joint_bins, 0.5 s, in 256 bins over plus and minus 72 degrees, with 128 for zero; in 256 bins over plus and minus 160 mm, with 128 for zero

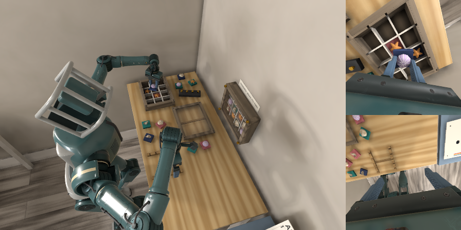R joints 131 53 -102 116 -59 98 -118, 358 -213 321, 0 0 -100, 0 -100 0, 110. L joints 77 76 -81 85 -92 91 -123, 428 496 104, -8 -1 -100, -74 67 5, 35. Torso joints 352. Base. Camera 242 -619 1180, 17 60 -78, 96 -28 0

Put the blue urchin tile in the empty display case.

128 128 128 128 128 128 128 255 130 119 124 89 128 127 140 59 128 128 128 128
